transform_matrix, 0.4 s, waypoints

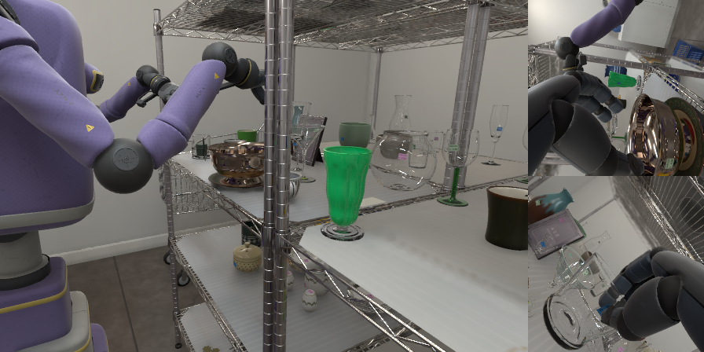R 604 -226 607, 57 -3 -82, 75 41 51, 0, tips 17 33 105, 26 45 107, 7 45 107. L 455 58 575, 59 -33 -74, 18 94 -27, 54, tips 17 -5 106, 26 -75 107, 7 -75 107. Camera 166 -955 643, 47 85 -24, 88 -48 1
right matrix: -0.324 0.752 0.574 0.604 0.910 0.414 -0.029 -0.226 -0.259 0.513 -0.818 0.607; gripper: 0.000; thumb: 0.017 0.033 0.105; index: 0.026 0.045 0.107; middle: 0.007 0.045 0.107
left matrix: -0.788 0.183 0.587 0.455 -0.026 0.944 -0.329 0.058 -0.615 -0.275 -0.739 0.575; gripper: 0.054; thumb: 0.017 -0.005 0.106; index: 0.026 -0.075 0.107; middle: 0.007 -0.075 0.107

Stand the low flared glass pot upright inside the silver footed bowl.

right matrix: -0.512 0.645 0.568 0.538 0.822 0.560 0.105 -0.102 -0.251 0.520 -0.816 0.598; thumb: 0.021 0.060 0.092; index: 0.026 0.024 0.092; middle: 0.007 0.033 0.100
left matrix: -0.788 0.183 0.588 0.455 -0.026 0.944 -0.329 0.059 -0.615 -0.275 -0.739 0.575; thumb: 0.017 -0.006 0.106; index: 0.026 -0.076 0.107; middle: 0.007 -0.076 0.107
